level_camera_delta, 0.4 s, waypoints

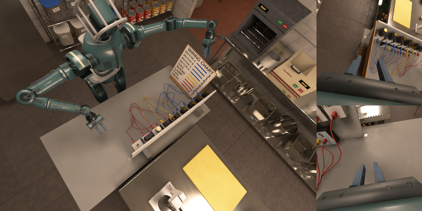R -184 1146 274, 54 68 -50, -67 -1 -74, 24. L 544 848 843, 17 85 -50, -76 -21 -61, 46. Base. Camera 1267, 17 90 40, 98 -19 0

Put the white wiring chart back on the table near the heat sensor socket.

R499501499500500500500 L492567485500499500500 B500498499
